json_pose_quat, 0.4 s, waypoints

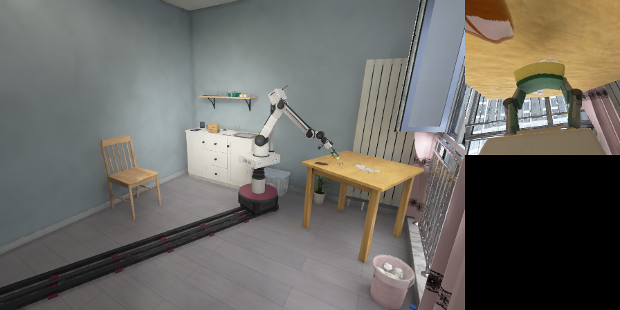R 740 346 838, 60 29 -75, -43 90 1, 71. Base. Camera 2000 -1752 1507, -79 54 -29, 57 82 0
{"arm": {"position": [0.740, 0.346, 0.838], "rotation": [0.345, -0.206, 0.912, 0.081], "gripper": 0.071}, "base": [0.000, 0.000, 0.000]}

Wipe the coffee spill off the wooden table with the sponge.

{"arm": {"position": [0.711, 0.285, 0.803], "rotation": [0.345, -0.167, 0.922, 0.063], "gripper": 0.070}}
